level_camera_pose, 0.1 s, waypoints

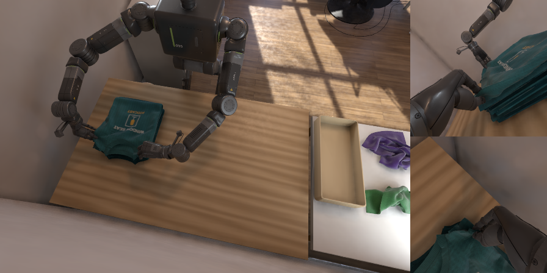R -578 977 427, 57 81 -12, -81 58 3, 0, tips 15 40 125, 23 53 127, 2 49 126, -12 47 121, -28 49 109. L -316 979 354, -61 79 5, 77 61 -18, 0, tips 16 -36 126, 21 -51 126, 9 -51 127, -13 -47 122, -28 -49 109. Base. Camera 1070, -1 92 40, 100 1 0
R356744357557581488419558503000t500500500i500500500m500500500r500500500l500500500 L421745339439579505577561482000t500500500i500500500m500500500r500500500l500500500 B500500500

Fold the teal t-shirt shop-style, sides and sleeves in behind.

R355745357558581488419559504000t505537479i496475488m503490494r500501500l500501500 L420745339439579505577561482000t504459479i498524488m496513493l500499500 B499500500
